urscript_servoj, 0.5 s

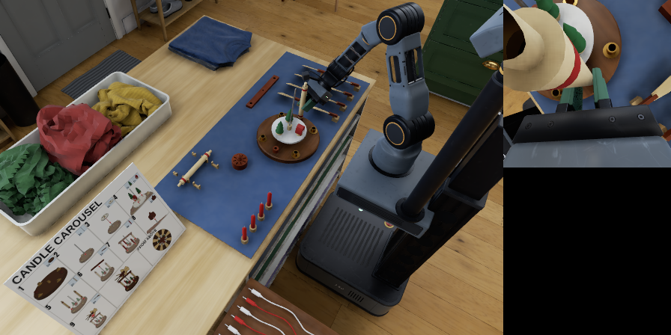R joints 29 26 127 67 51 -144, 440 -56 109, 36 61 -70, 86 -51 0, 19. Torso joints 474. Base. Camera 66 910 1083, 32 -50 -81, -84 -54 0
servoj([0.5034, 0.4548, 2.2111, 1.1653, 0.8848, -2.5083])
rq_move(204)
set_torso([0.474])
set_base([0.000, 0.000, 0.0000])

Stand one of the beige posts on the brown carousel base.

servoj([0.5008, 0.4529, 2.2090, 1.1553, 0.8809, -2.4945])
rq_move(169)
